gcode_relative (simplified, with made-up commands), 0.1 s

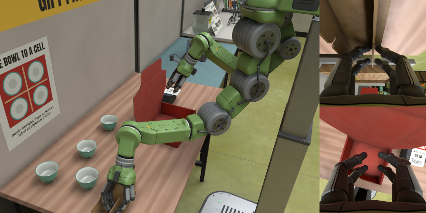R 443 12 219, 44 17 -88, 36 -93 0, 24, tips 18 -20 147, 18 20 147, -18 20 147, -18 -20 147. L 358 613 45, -5 47 -88, -99 -10 0, 10, tips 18 13 146, 18 -13 146, -18 -13 146, -18 13 146. Base. Camera -55 1131 830, 39 -77 -51, -89 -46 3

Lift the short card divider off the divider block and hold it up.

T1 G91 G1 X0.0 Y0.0 Z0.0 A0.0 B0.0 C0.0 S24.0
T2 G91 G1 X0.0 Y0.0 Z0.0 A0.0 B0.0 C0.0 S2.1
T2 M100 (thumb) 0.0 -1.3 0.0
T2 M100 (index) 0.0 1.5 0.0
T2 M100 (middle) 0.0 1.5 0.0
T2 M100 (ring) 0.0 -1.5 0.0
